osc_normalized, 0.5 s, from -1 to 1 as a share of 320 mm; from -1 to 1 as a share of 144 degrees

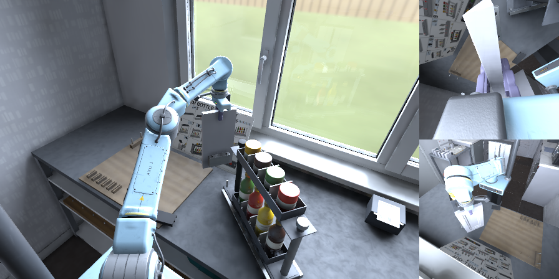R 697 156 367, -1 1 -100, -62 -79 0, 18. Base. Camera -80 -294 886, 69 43 -58, 54 -84 1

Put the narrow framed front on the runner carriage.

[0.000, 0.000, 0.000, 0.000, 0.000, 0.000, 0.99, 0.000, -0.061, 0.000]
